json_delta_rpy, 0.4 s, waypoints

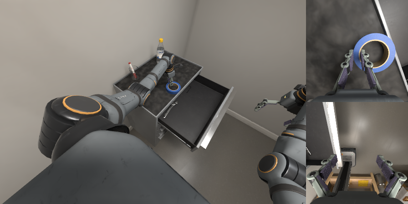R 642 -216 1140, 0 0 -100, 0 -100 0, 106. L 661 343 985, 19 -10 -98, -45 -89 0, 18. Camera 112 48 1595, 43 37 -82, 65 -76 0

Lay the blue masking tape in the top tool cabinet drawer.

{"right": {"position": {"x": 0.0, "y": 0.0, "z": -0.1}}, "left": {"position": {"x": -9.8, "y": -43.1, "z": 52.1}, "rotation": {"roll": 0.0, "pitch": -0.1, "yaw": 0.5}, "grip": 0.00}}
